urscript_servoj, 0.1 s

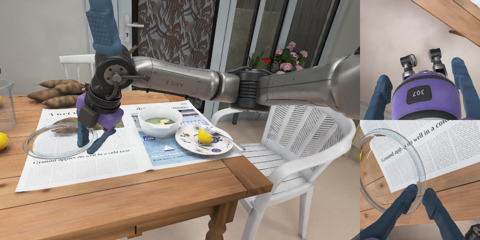R joints 55 46 -55 102 -127 86 -49, 565 -266 113, 38 3 -93, -92 -7 -38, 11. L joints 113 1 -78 86 113 -103 90, 372 -62 377, 0 0 -100, 0 -100 0, 100. Torso joints 176. Camera 212 70 414, 33 -83 -44, -91 -41 9
servoj([0.9598, 0.7972, -0.9545, 1.7758, -2.2099, 1.4984, -0.8555]) # right
rq_move(228) # right
servoj([1.9692, 0.0242, -1.3601, 1.5055, 1.9652, -1.7993, 1.5699]) # left
rq_move(0) # left
set_torso([0.176])

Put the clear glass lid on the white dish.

servoj([0.9758, 0.8954, -0.9034, 1.8278, -2.1380, 1.5175, -0.8898]) # right
rq_move(254) # right
servoj([1.9696, 0.0240, -1.3600, 1.5062, 1.9652, -1.7993, 1.5708]) # left
